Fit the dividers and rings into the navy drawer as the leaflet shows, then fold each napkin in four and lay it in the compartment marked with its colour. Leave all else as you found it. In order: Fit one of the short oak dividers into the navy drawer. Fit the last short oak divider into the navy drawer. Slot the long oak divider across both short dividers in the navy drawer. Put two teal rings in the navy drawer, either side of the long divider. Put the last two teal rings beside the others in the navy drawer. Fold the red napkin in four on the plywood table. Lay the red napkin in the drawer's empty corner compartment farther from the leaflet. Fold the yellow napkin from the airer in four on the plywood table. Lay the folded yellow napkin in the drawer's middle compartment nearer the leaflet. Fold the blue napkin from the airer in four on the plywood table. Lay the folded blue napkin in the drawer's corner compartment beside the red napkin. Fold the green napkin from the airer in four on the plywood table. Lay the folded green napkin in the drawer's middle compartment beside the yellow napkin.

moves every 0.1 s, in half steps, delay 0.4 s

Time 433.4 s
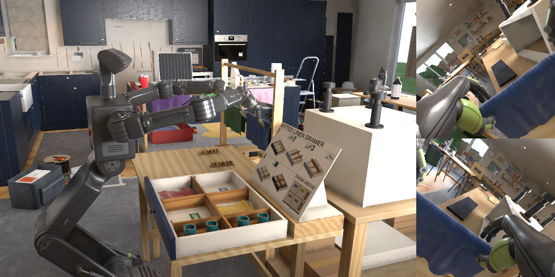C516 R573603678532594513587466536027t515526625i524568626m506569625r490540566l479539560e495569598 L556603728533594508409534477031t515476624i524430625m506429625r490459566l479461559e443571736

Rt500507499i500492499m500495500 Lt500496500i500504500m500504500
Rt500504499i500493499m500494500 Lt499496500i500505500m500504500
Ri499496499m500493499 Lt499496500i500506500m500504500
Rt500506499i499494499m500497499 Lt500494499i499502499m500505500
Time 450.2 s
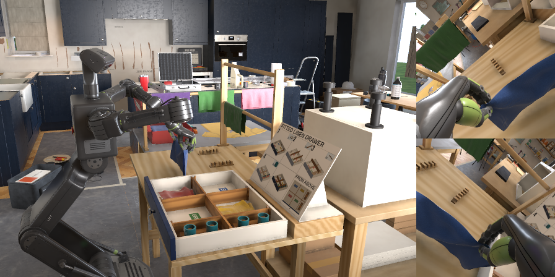C516 R475636673501600501594498535000t515541623i523554625m506556625r490543556l478542551e474570593 L457636726502600501404502472000t516457623i524445625m506446624r490457556l478458551e384576778

R500502498
hold
R500502498
hold
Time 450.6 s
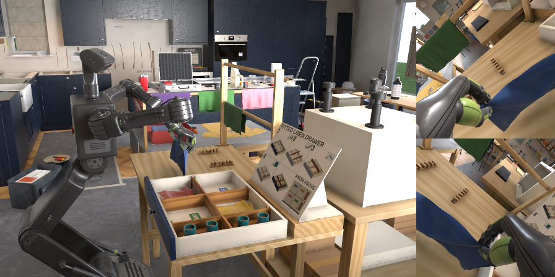C516 R475636673501600501594498535000t515541623i523554625m506556625r490543556l478542551e474570593 L457636726502600501404502472000t516457623i524445625m506446624r490457556l478458551e384576778

hold
R500508500 L500508500
R504516499 L502518502
R508526501 L507526503
R512532502 L511530505
R514534502498500502500 L515532506498500502500
R517532504499500504500 L517532506499500504500e515506494
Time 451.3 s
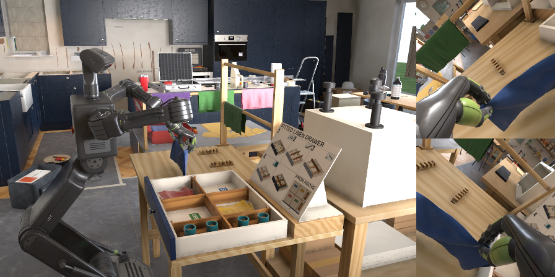C516 R475638673501600501594498535000t515541623i523554625m506556625r490543556l478542551e474571593 L458638726502600501404502472000t516457623i524445625m506446624r490457556l478458551e384577778

R519530505499500504500 L519532505499500504500
R521530505499500504500 L521530505499500504500
R521530507499500504500 L519528507499500506500
R521530505499502504500 L519530507499500506500
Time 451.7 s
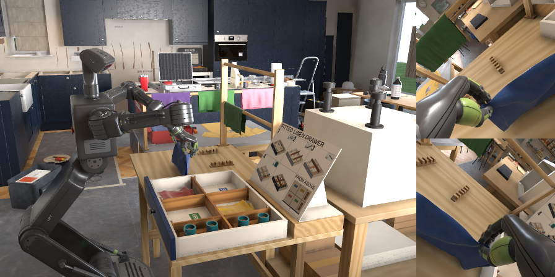C516 R478644674500600500594500535000t515541623i523554625m506556625r490543556l478542551e475575593 L460643727500600500404500472000t516457623i524445625m506446624r490457556l478458551e387579777

R521528505499500504500e502510512 L521530507499500504500
R521528505499500506500e501506510 L521528505499500504500
R521528507499500506500 L521528507499500504500
R523528507499500506500 L523528507499500504500
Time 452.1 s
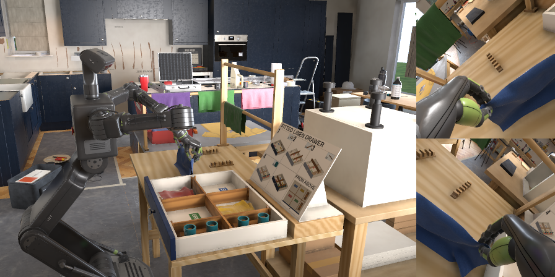C516 R483650675496600499594504535000t515541623i523554625m506556625r490543556l478542551e476579595 L465649729496600499404496472000t516457623i524445625m506446624r490457556l478458551e390582776

R523526507497500505500 L523526507499500506500
R525526507497500505500 L525524508499498506500
R523526507499500506500 L525526508499500506500
R523526509499500506500 L523526509499500506500
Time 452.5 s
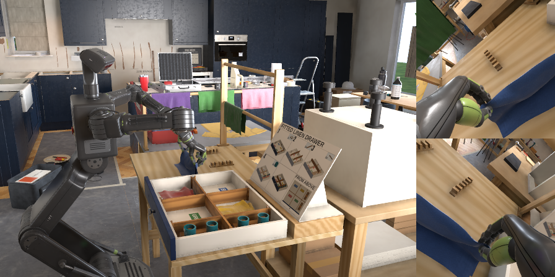C516 R488657677491600497593509535000t515541623i523554625m506556625r490543556l478542551e476582597 L470656730492600497404491472000t516457623i524445625m506446624r490457556l478458551e395584774

R525526508499500506500 L523526507499500506500
R525526507499500506500 L525526507497500505500e524508486
R525526507497500507500 L525526508497500507500e526506482
R525524508497500507500 L525524508499500506500
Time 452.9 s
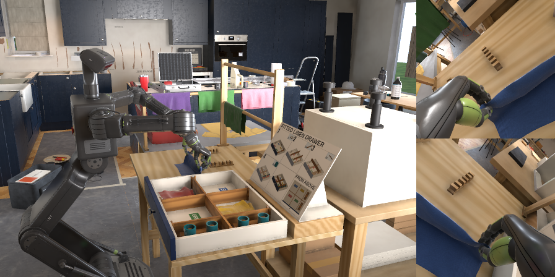C516 R493661678487599495593514534000t515541623i523554625m506556625r490543556l478542551e477585600 L475661732487599496405486472000t516457623i524445625m506446624r490457556l478458551e399587771

R523524507497500508500 L523522509499500506500
R519520507499500506500 L521520505499500506500
R513514504499500504500 L515514504499500504500
R508508501 L508508503498500502500
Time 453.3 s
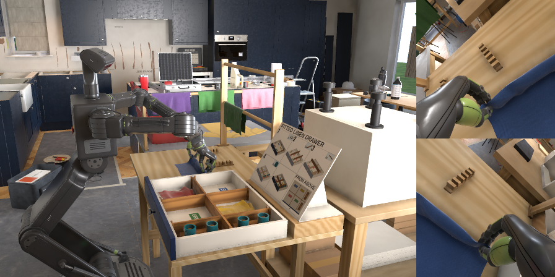C516 R499667680481598493592520534000t515541623i523554625m506556625r490543556l478542551e477588603 L481667734481598494406480473000t516457623i524445625m506446624r490457556l478458551e404589767

R504504501
hold
L498502498
hold
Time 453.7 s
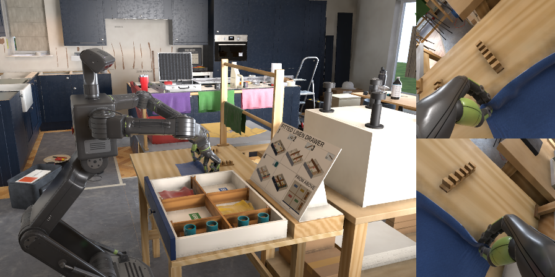C516 R502670681477597492591524534000t515541623i523554625m506556625r490543556l478542551e477591606 L485670735477597493407476473000t516457623i524445625m506446624r490457556l478458551e408591765

R498500498500502500500 L498502500500498500500
R500498498500504500500t501505498i500499499m500499499r500499502l500499501 L500498500500496500500t500496498i499501499m500499499r500501501l500501501
R500496500500506500500t500491501i501511501m500509501r500499504l501497503 L500496500500494500500t499511501i500490501m500489501r500501504l501502505
R502496500500506500500t500481502i500515501m500516501r500498508l501498507 L504496499500494500500t499521502i500483501m500482502r500504507l501502507
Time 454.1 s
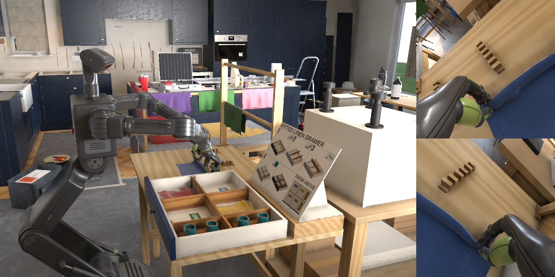C516 R503671682478597492591524534000t515541623i523554625m506556625r490543556l478542551e477591606 L485670735477597493407476473000t516457623i524445625m506446624r490457556l478458551e408591764

R504496501t500479502i500517501m500516501 L504496501t499522502i500484501m500484502r500502508l501502506
R508496501m500509500l500500504 L507496503r500501505l500501504
R510496503t500495500r500500502l500500502 L508496503t500505500r500500502l500500502
R512496502r500500502 L512496502r500500501
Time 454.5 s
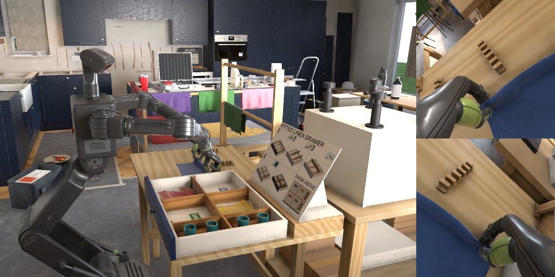C516 R503670682477597493592524530015t515534624i524563625m506564625r490541560l479539555e477591607 L485670735477597492408476470015t516466624i524436625m506436625r490459560l479460555e408591764

R513498504e499492508 L513496504
R515498504 L515496504
R515494506 L515496504
R513490504501500496500 L513490504503500495500
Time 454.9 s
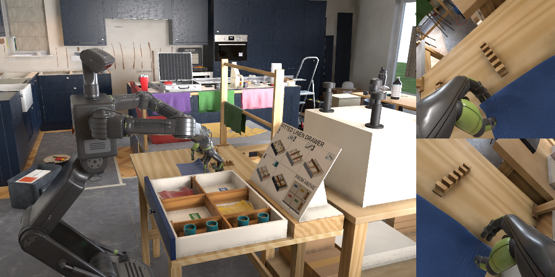C516 R506669683477597493592524530038t515520625i523573626m507573625r490540566l479539559e477591608 L488668736477597492408476469038t515480624i524427626m506427626r490460565l478461559e409591763

R508484503503500490500 L508484503505500489500
R502472500504500487500 L502472502504500487500
R496464499504500487500 L498464498504500487500
R490462497504500487500 L491460495504500487500e484472514
